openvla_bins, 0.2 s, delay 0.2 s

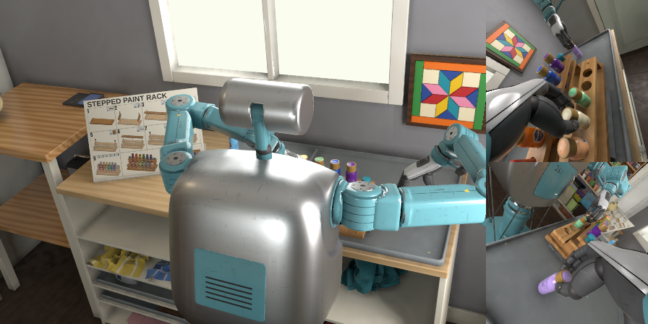R 505 104 1602, 10 84 53, -96 -5 26, 22, tips 15 28 124, 24 64 125, 7 66 125. L 163 78 1660, 7 84 54, -96 20 -19, 21, tips 15 -28 124, 24 -64 125, 6 -65 125. Base. Camera 1082, -10 -84 -53

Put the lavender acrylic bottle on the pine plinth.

128 128 128 128 128 128 18 128 128 128 128 128 128 128 128 128 128 128 128 128 128 128 64 128 130 128 128 127 128 128 126 128 128 128 128
